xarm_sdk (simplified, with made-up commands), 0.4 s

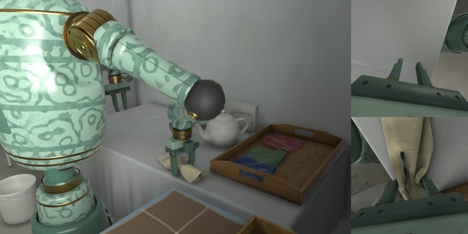R 307 -283 16, 0 1 -100, 98 -19 -1, 62. L 399 184 135, 1 -14 -99, -100 3 -1, 35. Base. Camera -332 -884 495, 68 66 -31, 69 -72 -5
right.set_servo_cartesian([307.4, -283.1, 16.3, -179.7, -0.5, 79.0])
right.set_gripper_position(476)
left.set_servo_cartesian([398.9, 184.2, 134.7, -179.4, -8.2, -91.8])
left.set_gripper_position(274)
base.move(0.0, 0.0, 0.0)

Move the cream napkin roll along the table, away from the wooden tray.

right.set_servo_cartesian([306.8, -282.9, 17.3, -179.7, -0.5, 79.0])
right.set_gripper_position(421)
left.set_servo_cartesian([398.9, 184.2, 134.8, -179.4, -8.2, -91.8])
